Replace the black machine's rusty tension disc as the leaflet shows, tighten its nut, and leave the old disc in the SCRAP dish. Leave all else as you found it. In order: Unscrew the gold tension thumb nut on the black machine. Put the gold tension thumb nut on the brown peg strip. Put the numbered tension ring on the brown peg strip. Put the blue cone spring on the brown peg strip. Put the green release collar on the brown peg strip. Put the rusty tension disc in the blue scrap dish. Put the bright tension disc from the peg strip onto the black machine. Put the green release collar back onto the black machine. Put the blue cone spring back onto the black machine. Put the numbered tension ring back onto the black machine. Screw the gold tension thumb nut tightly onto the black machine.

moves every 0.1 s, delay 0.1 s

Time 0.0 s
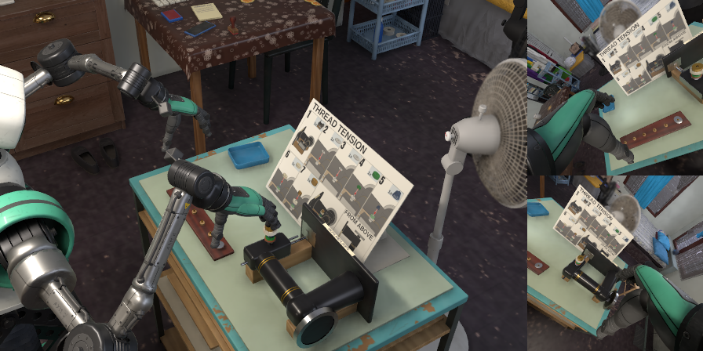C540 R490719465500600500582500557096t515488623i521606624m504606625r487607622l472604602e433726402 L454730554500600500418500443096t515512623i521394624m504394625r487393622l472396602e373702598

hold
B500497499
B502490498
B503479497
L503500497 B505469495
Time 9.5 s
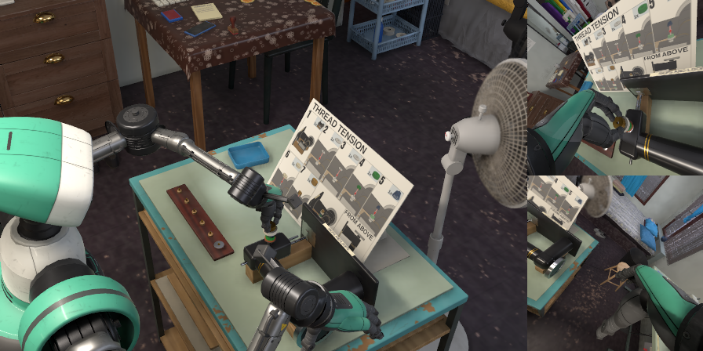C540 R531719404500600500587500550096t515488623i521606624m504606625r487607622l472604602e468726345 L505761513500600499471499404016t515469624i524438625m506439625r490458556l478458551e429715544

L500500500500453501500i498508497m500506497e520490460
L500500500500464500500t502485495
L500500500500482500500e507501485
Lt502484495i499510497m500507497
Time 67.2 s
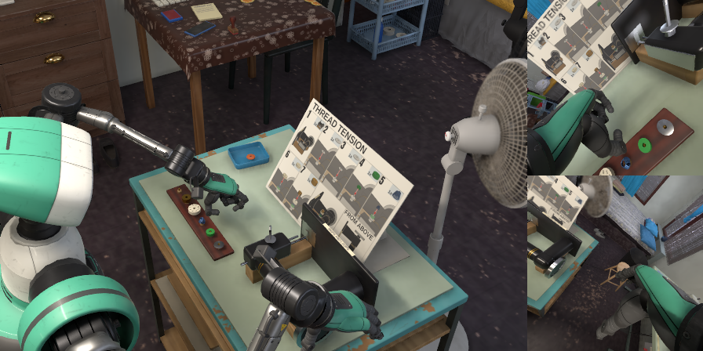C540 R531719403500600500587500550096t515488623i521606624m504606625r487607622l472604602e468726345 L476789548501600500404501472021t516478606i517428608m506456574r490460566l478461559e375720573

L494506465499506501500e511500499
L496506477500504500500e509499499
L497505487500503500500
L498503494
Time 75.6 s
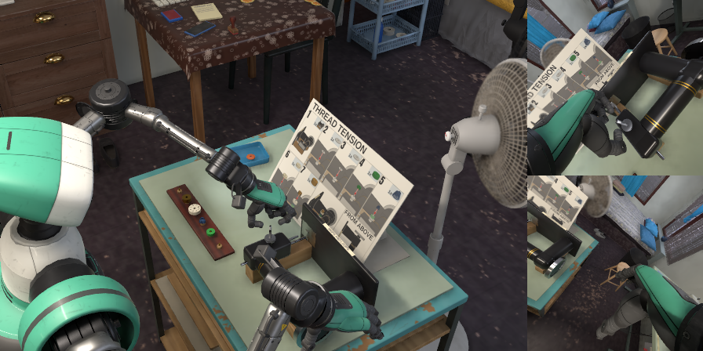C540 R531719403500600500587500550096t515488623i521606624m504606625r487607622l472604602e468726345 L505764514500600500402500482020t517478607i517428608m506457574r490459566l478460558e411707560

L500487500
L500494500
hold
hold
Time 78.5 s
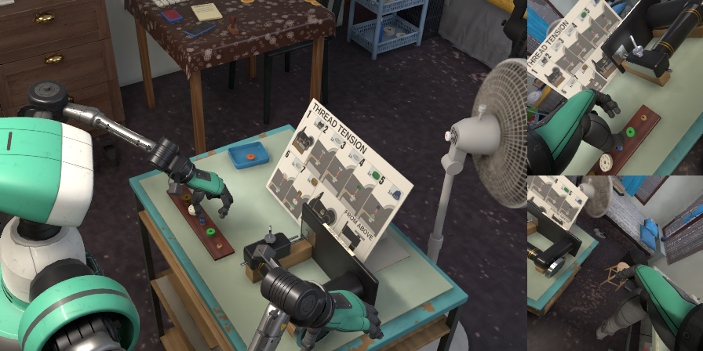C540 R531719403500600500587500550096t515488623i521606624m504606625r487607622l472604602e468727345 L467780540500600500402500482034t515478624i524429626m506430625r490460566l479461560e368718573

L497520502t500501500i500501500m500501500r499500500l500500499
L499512501t500497500i500503500m500503500r500500499
Lt500503501i500499501m500499501r500500501l500500501
Lt500501501i500499500
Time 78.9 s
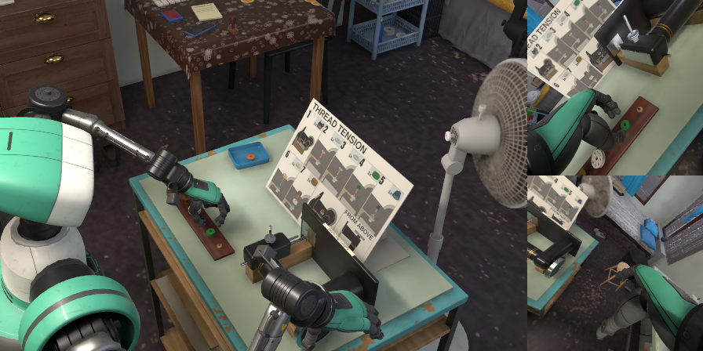C540 R531719403500600500587500550096t515488623i521606624m504606625r487607622l472604602e468727345 L466788541500600500402500482029t515475624i524431625m506432625r490460565l478461559e366721574

Lm500498500
L500500500
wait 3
L500504500
L500510500e503499500
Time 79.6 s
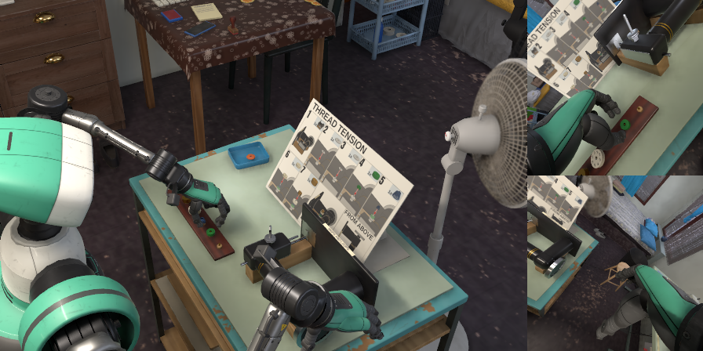C540 R531719403500600500587500550096t515488623i521606624m504606625r487607622l472604602e468727345 L466788541500600500402500482032t515477625i524430625m506430625r490460566l478461559e366721574

L500516500
L500517500t500496500i500503500m500503500
L499515500t500490500i500508500m500508500
L500509500t500496500i500504500m500503500
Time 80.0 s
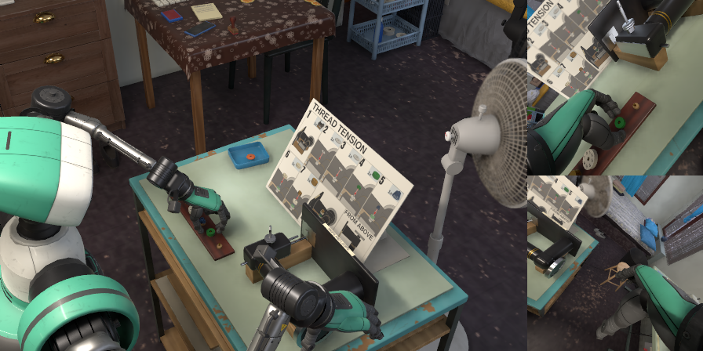C540 R531719403500600500587500550096t515488623i521606624m504606625r487607622l472604602e468726345 L466795541500600500402500482029t515475625i524431625m506431625r490460566l478461559e368722574

L500504500t500494498i500503499m500502499r500499499
Lt500498500i500502500m500502500r500499500
Lt500496500i500504500m500504500
Lt500503501i500499501r500500501
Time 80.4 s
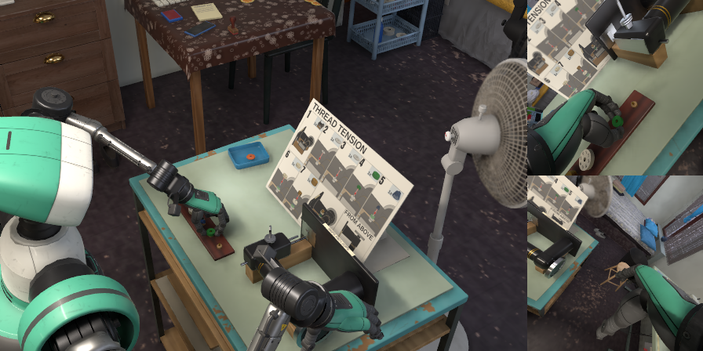C540 R531719403500600500587500550096t515488623i521606624m504606625r487607622l472604602e468726345 L466796541500600500402500482018t515469624i524435625m506436625r490459565l478461559e368723574

Li500498500m500505500
L500500500t501495498i500502499m500501499
Lt501489498i499506499m500502499r500500497l501500498
Lt501489498m500502499
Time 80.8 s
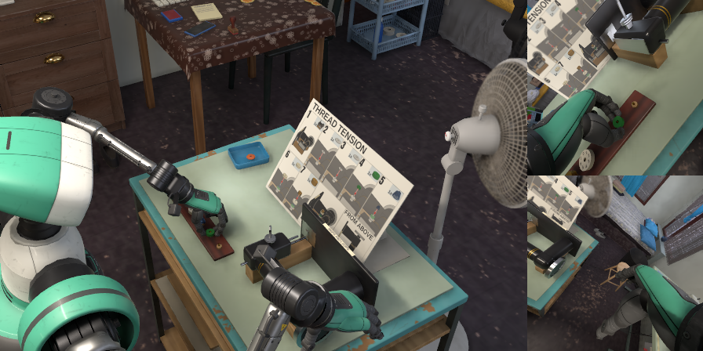C540 R531719403500600500587500550096t515488623i521606624m504606625r487607622l472604602e468726345 L466796541500600500402500482017t515469624i524436625m506439625r490460566l478461559e368723574

Lt500493499m500503499l501499497
Lt501493498r500500497
L500499500i500505498l500500498
L500495500r500500497l500500498
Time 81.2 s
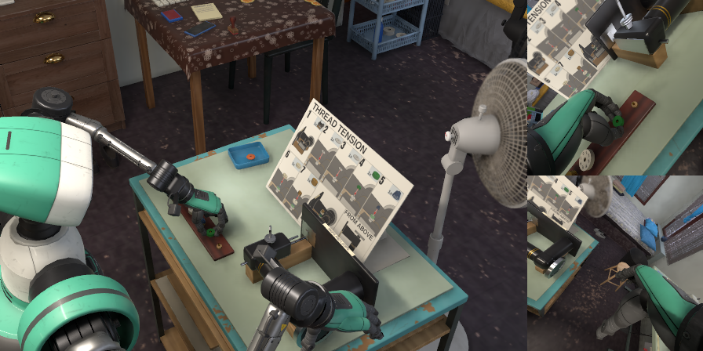C540 R531719403500600500587500550096t515488623i521606624m504606625r487607622l472604602e468726345 L466796541500600500402500482015t515468624i523436626m506439625r490459562l479460556e368723574

L500488500t501492498r500500497l500500498
L501477499l500499498
L503466498i499505499m500503499r500499497l500499498
L508458494l500499498
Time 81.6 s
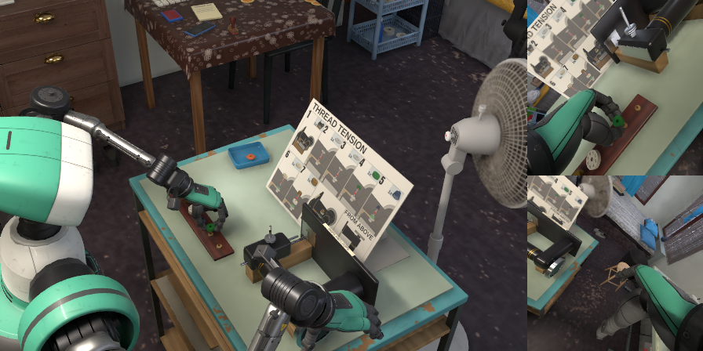C540 R531719403500600500587500550096t515488623i521606624m504606625r487607622l472604602e468726345 L466790541500600500402500482015t515468624i524437625m506439625r490460559l479460554e367721574

L514454490t502491498i499506499r500499498l500499498e512482500
L521455485500501500500e522480499
L526459481r499499499e531481497
L531464477t502491497e539481494
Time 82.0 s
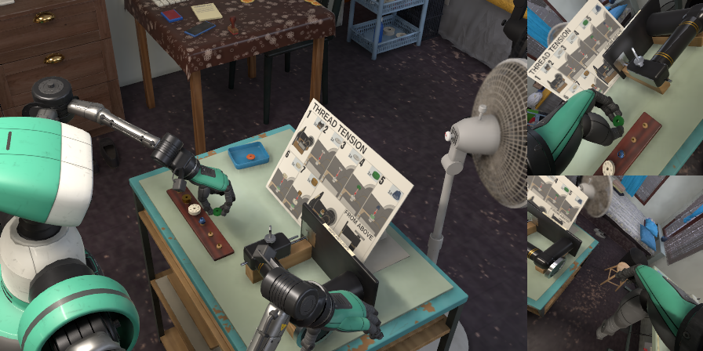C540 R531719403500600500587500550096t515488623i521606624m504606625r487607622l472604602e468726345 L473771536500600500402500483014t515467624i524437626m507439625r490459557l478458551e372715573

L534469475e542481491
L537473474e544482488
L538477473m499504498r500499499e545485484
L537484473e543489482
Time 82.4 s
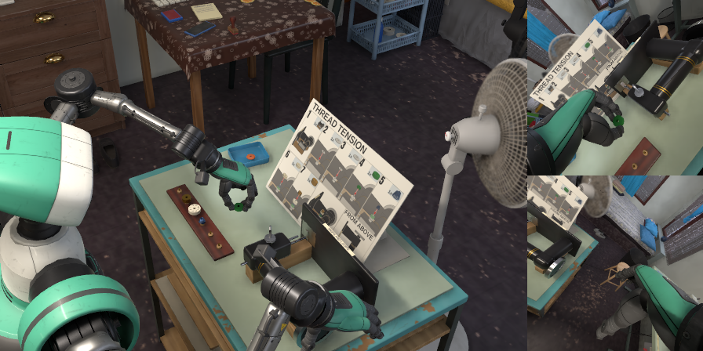C540 R531719403500600500587500550096t515488623i521606624m504606625r487607622l472604602e468726345 L487759526500600500401500483014t515467624i524436626m506439625r490458557l478458551e389707570

L536488474t502490497i498507497e539492481
L530494478m500503499e533495482
L524498483
L515502489
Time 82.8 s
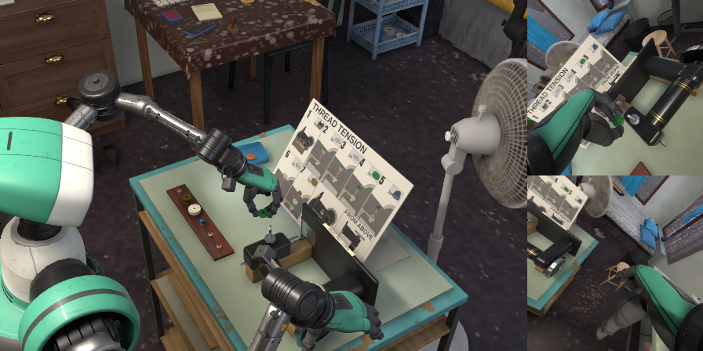C540 R531719403500600500587500550096t515488623i521606624m504606625r487607622l472604602e468727345 L501755516499600500402499483014t515467624i524436625m506440624r490457556l478458551e406703562

L508505494
hold
L501501500
hold
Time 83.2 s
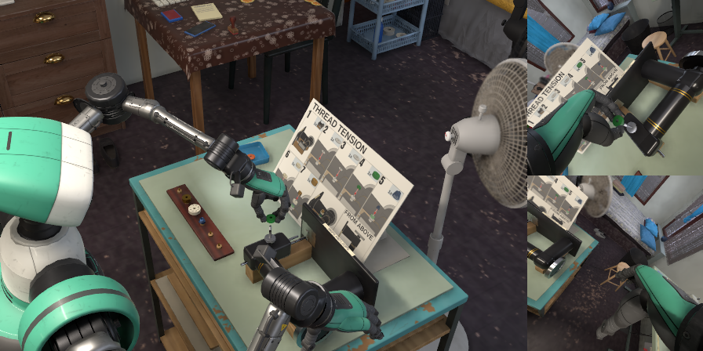C540 R531719403500600500587500550096t515488623i521606624m504606625r487607622l472604602e468726345 L505756513500600500402500483014t515467624i523436625m506440624r490457556l478458551e410704559

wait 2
L499504500
L498508501
L498511501
L500510500t500490497m500502499
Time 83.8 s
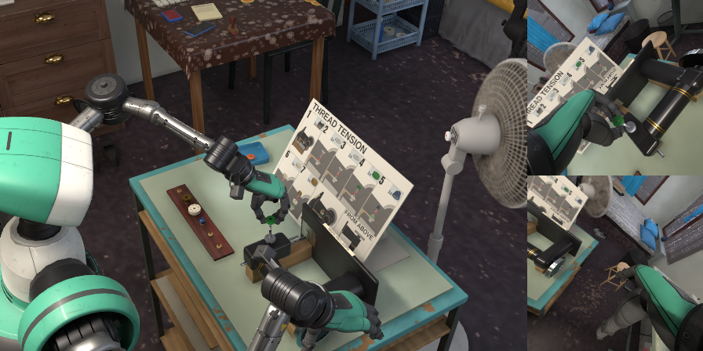C540 R531719403500600500587500550096t515488623i521606624m504606625r487607622l472604602e468726345 L505758513500600500402500483014t515467624i523436625m506440624r490457556l478458551e410704559

L500509500
L501506501
L500504501
L500502501
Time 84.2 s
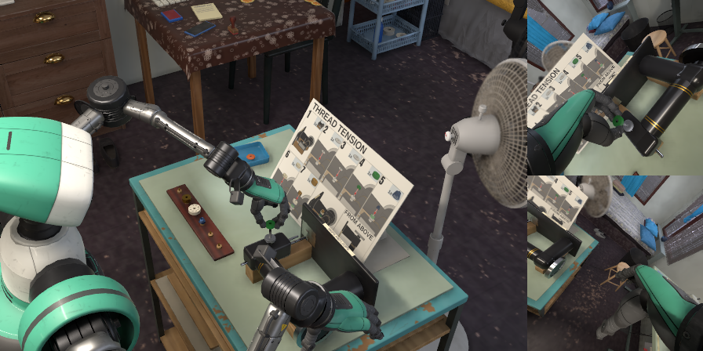C540 R531719403500600500587500550096t515488623i521606624m504606625r487607622l472604602e468726345 L505762514500600500402500483014t514467624i523436625m506439624r490457556l478458551e410706560

hold
L500500500
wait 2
L499505500
L499511500
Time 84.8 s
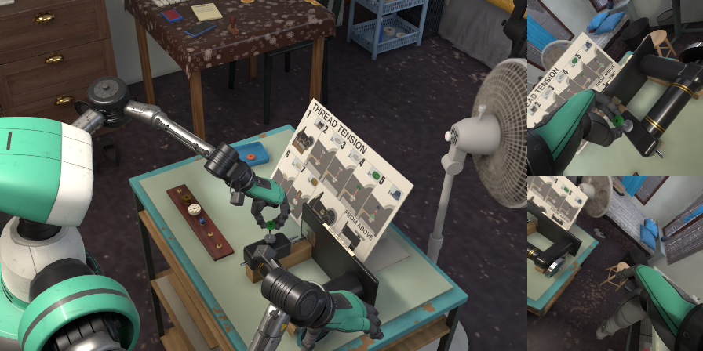C540 R531719403500600500587500550096t515488623i521606624m504606625r487607622l472604602e468726345 L505762514500600500402500483014t514467624i523436625m506439624r490457556l478458551e411707560

L499517500
L500519500t502493498i499506499m500502500e503505499
L500516500t501498500i500502500m500501500
L500510500t500501500i500499500m500499500
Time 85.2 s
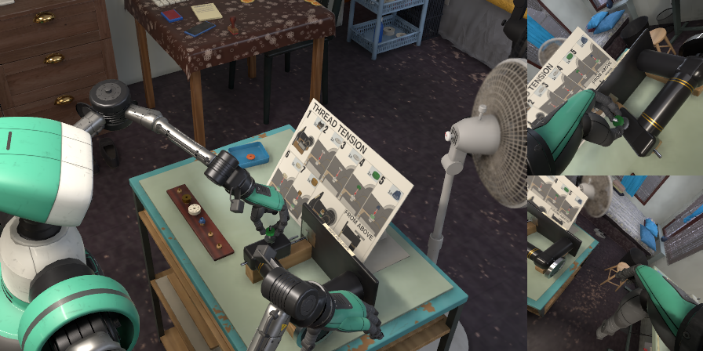C540 R531719403500600500587500550096t515488623i521606624m504606625r487607622l472604602e468726345 L504769514500600500402500483014t514467624i523436625m506439624r490457556l478458551e411709560

Lt500501500
Lt500501499i500498499m500497500
Lt500502500i500497500m500496501
Lt500506500i500495500m500493501r500501501l500501501
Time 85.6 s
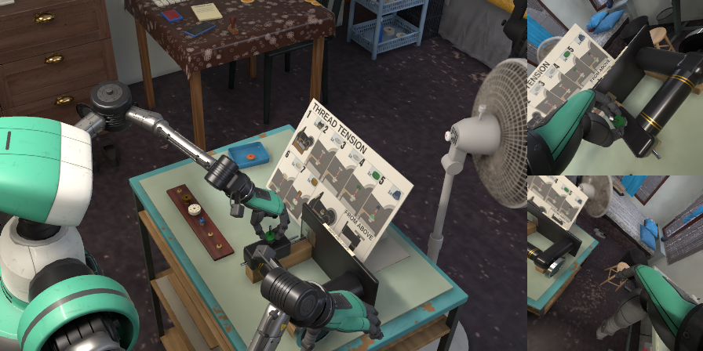C540 R531719403500600500587500550096t515488623i521606624m504606625r487607622l472604602e468726345 L505771514501600500402501483017t514469624i524435625m506439624r490457556l478458551e411710560

Lt500507500m500492501r500503503l500500503
Li500499500r500502506l501502505
Lt501502500r500501504l500501503
Lm501500500r500500503l501503504
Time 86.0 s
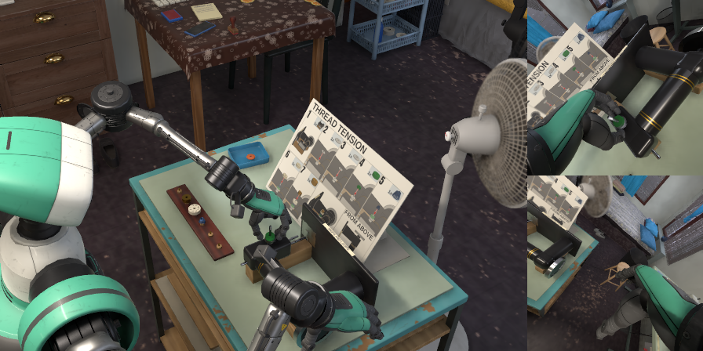C540 R531719403500600500587500550096t515488623i521606624m504606625r487607622l472604602e468726345 L505771514500600500402500483030t514476624i524431625m506431625r490460559l478459554e411710560

Li500500501r500500502
L500500500i500499500r500500502l501501503
L500497500r500500502
L500492500m500500501r500500502
L500483500r500500502l500499501
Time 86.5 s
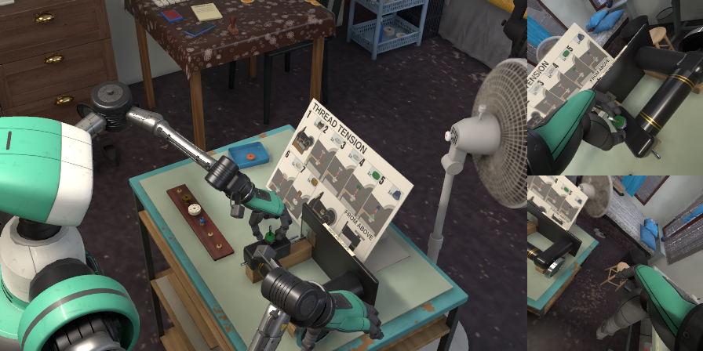C540 R531719403500600500587500550096t515488623i521606624m504606625r487607622l472604602e468726345 L505771514500600500401500483030t515476624i524431625m507431625r490460563l479462558e411710560

L499473500r500500502
L498470501t500499500m500501499
L497473502t500495499i500502500m499503499r500500499l500500499
L491483508t500499500i500499500m500501500r500500501l501500500e490491504
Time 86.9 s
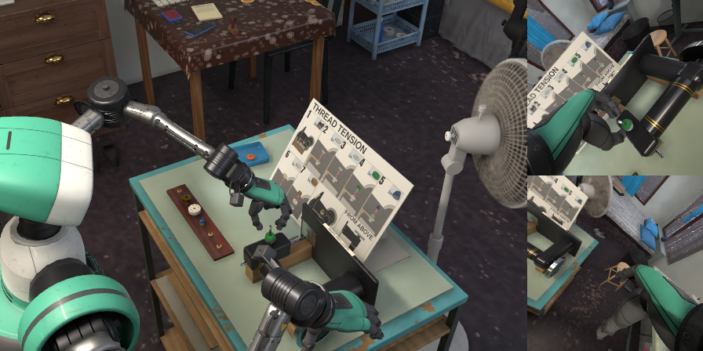C540 R531719403500600500587500550096t515488623i521606624m504606625r487607622l472604602e468726345 L504761514501600500402501483030t515476624i524430625m507431625r490460566l479461559e410706560

L482491515t500496500i500502500m500502500r500500499e479493511
L472500523t500501501m500500501r500500501l500500501
L465505530t500498500m500501500
L461510534t500502500m500499500
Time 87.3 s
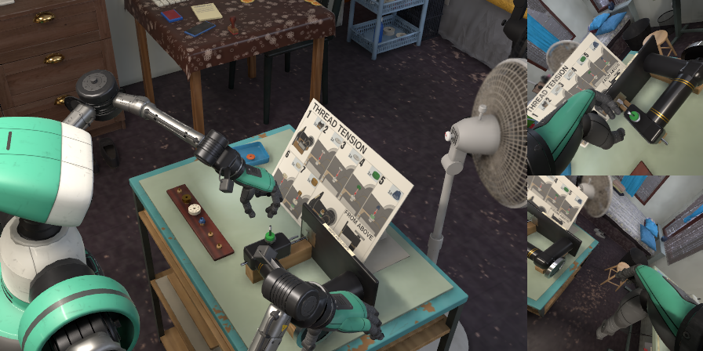C540 R531719403500600500587500550096t515488623i521606624m504606625r487607622l472604602e468726345 L498757519501600500402501483025t515472624i524432625m506433625r490460565l479461559e402704564

L460514534
L461517533e453513513
L463519532e453513509
L464522531e452513506
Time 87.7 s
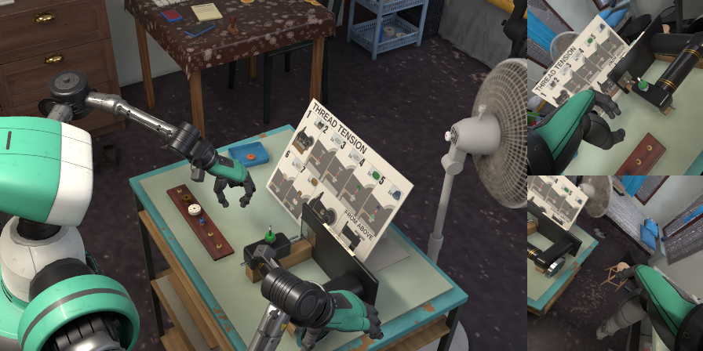C540 R531719404500600500587500550096t515488623i521606624m504606625r487607622l472604602e468727345 L481762534501600500402501483027t515474624i524433625m506432625r490460566l478461560e382710572

L464525530e454516502
L467529528
L472533525
L479532519
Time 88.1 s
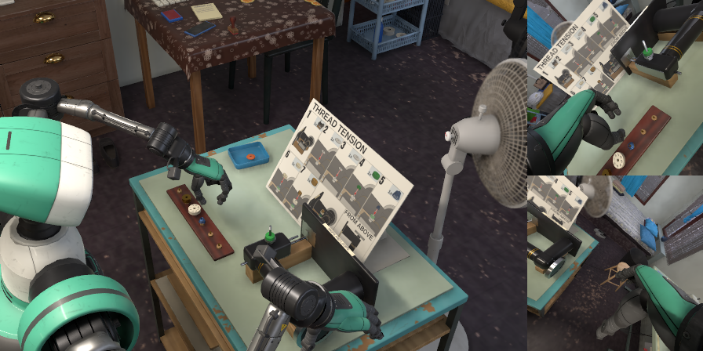C540 R531719403500600500587500550096t515488623i521606624m504606625r487607622l472604602e468726345 L466773546501600500401501483027t515474624i524433625m506432625r490460566l478461560e362717573

L486530512
L493524506
L497516502
L499508500
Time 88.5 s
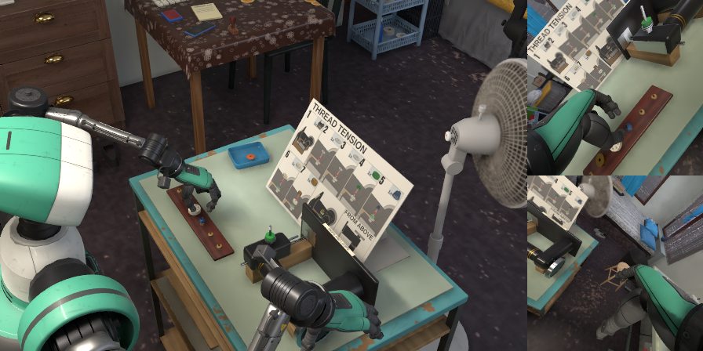C540 R531719403500600500587500550096t515488623i521606624m504606625r487607622l472604602e468726345 L460785552500600500401500483027t515474624i524433625m506432625r490460566l478461560e355721572

L500503500
hold
hold
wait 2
L500505500
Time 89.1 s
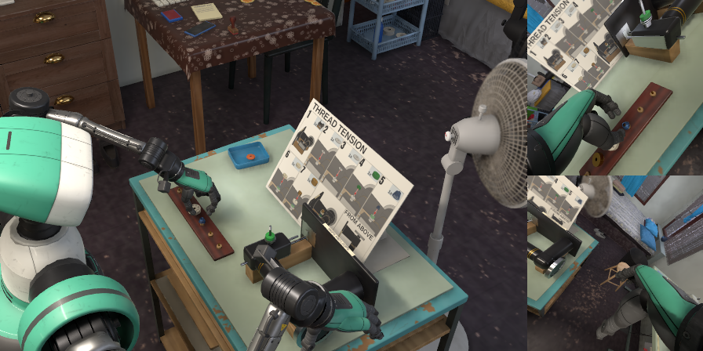C540 R531719403500600500587500550096t515488623i521606624m504606625r487607622l472604602e468726345 L460788552500600500401500483027t515474624i524433625m506432625r490460566l478461560e355722572

L500510500
L499516501
L499518500t500498500i500502500m500503500
L500515500501499500500t500496500i500504500m500505500
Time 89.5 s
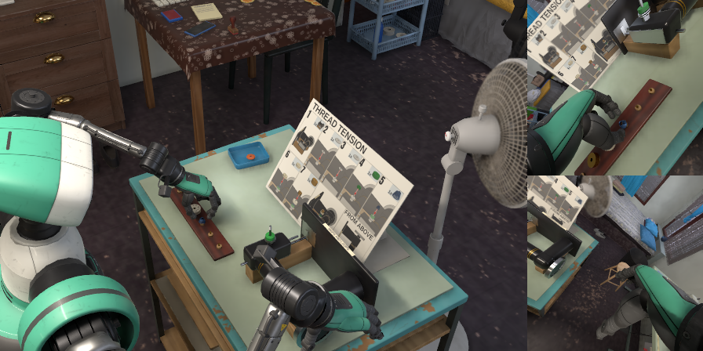C540 R531719403500600500587500550096t515488623i521606624m504606625r487607622l472604602e468726345 L459793552500600500401500483027t515474624i524433625m506432625r490460566l478461560e356722572

L500509500
L500504500t500496500i500504500m500505500
Lt500497500i500504500m500505500
Lt500497500i500504500m500505500
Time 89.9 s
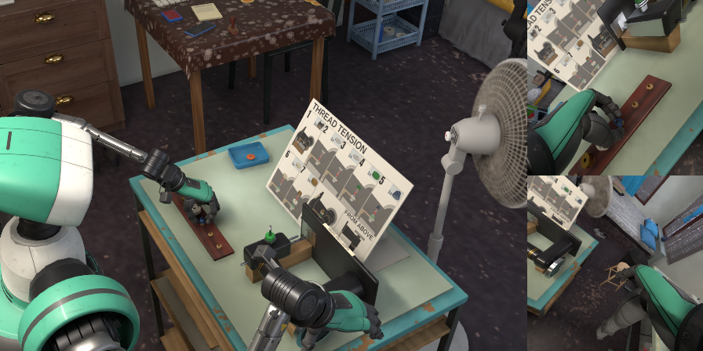C540 R531719403500600500587500550096t515488623i521606624m504606625r487607622l472604602e468726345 L459796552500600500402500482017t515470624i524437625m506438625r490460566l478461560e357723572

Lt500497500i500504500m500505500
Lt500496500i500504500
Lt500499500i499500500m500501500
Lt500495498i499501499m500502498r500500499l501500499
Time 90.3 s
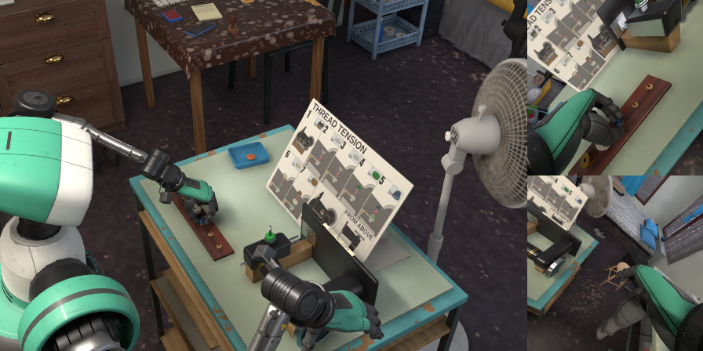C540 R531719403500600500587500550096t515488623i521606624m504606625r487607622l472604602e468726345 L460796552500600500402500482011t515468625i524441626m506442626r490460566l478461560e357723572

Lt500493498i499502499m500503498r500500497l501500497
Lt500492498i500504499m500504498
Lt500494499r500500497
L500499500r500500497l500500498
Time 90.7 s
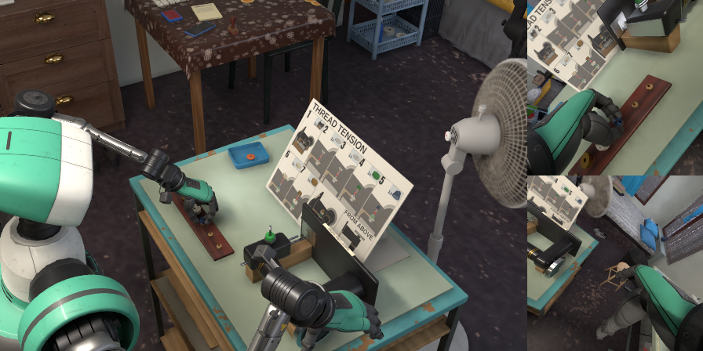C540 R531719403500600500587500550096t515488623i521606624m504606625r487607622l472604602e468726345 L459796552500600500402500482010t515467624i524441625m507442625r490460563l479461557e357723572

L500494500l500500498
L500486500t501493498r500500497l500500498
L502472498r500499497l501499498
L505461495
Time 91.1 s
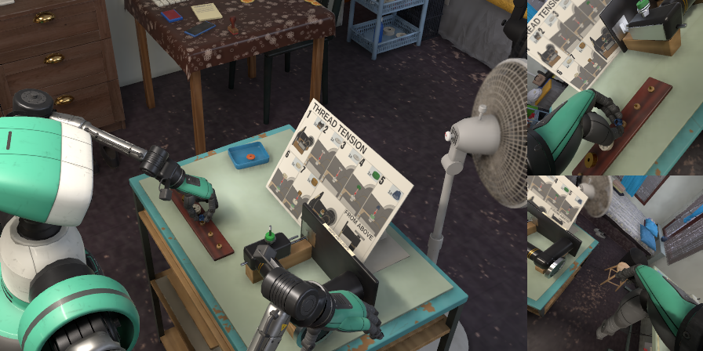C540 R531719403500600500587500550096t515488623i521606624m504606625r487607622l472604602e468726345 L460792552500600500402500482010t515467624i524441625m507443625r490460560l479461555e356723572

L512454489e509485502
L520452483m499503499r500499499l500499498
L527455477
L532461472
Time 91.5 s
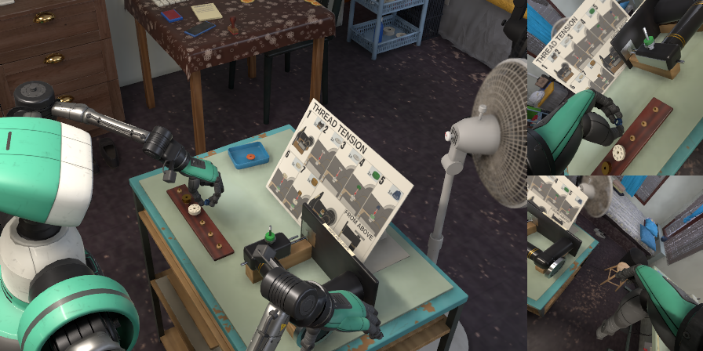C540 R531719403500600500587500550096t515488623i521606624m504606625r487607622l472604602e468726345 L466773547501600501402501482010t516467624i524441625m506443625r490459558l479459553e360718573

L536467469t500494498r499499499
L538472467e551479494
L540477465e552479489
L541481465e551482485
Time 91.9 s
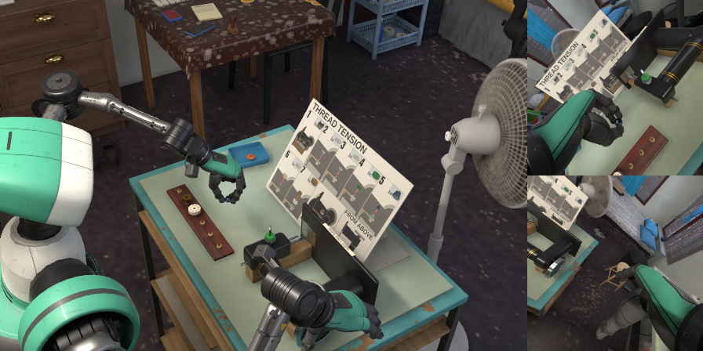C540 R531719404500600500587500550096t515488623i521606624m504606625r487607622l472604602e468726345 L481760534500600501402500482010t515467624i524441625m506443625r490458557l479459552e379710572

L541485465e551487481
L540489466e547490479
L534494470e538493480
L527498477
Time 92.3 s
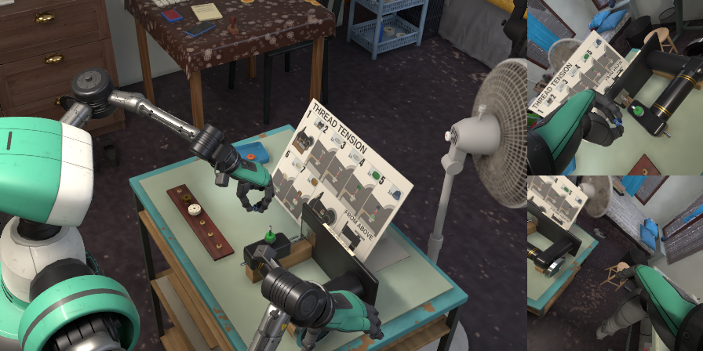C540 R531719403500600500587500550096t515488623i521606624m504606625r487607622l472604602e468726345 L498755519499600501402500482010t515467624i524441625m506443625r490458557l479459552e401703564

L517503485
L510504492499500499500
hold
hold
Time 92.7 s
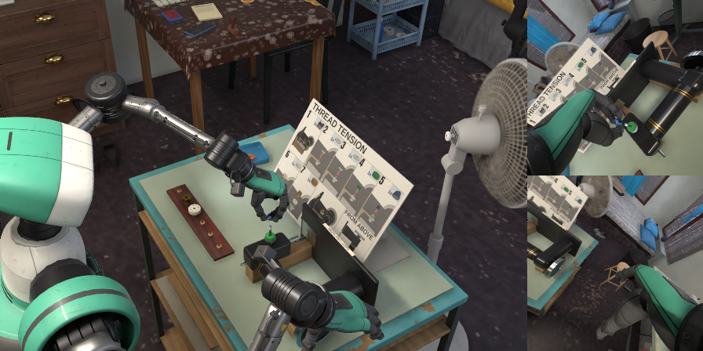C540 R531719403500600500587500550096t515488623i521606624m504606625r487607622l472604602e468726345 L505756513500600500402500482010t515467624i524441625m506443625r490458557l479459552e410703559

hold
hold
L500500500
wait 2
L499504499
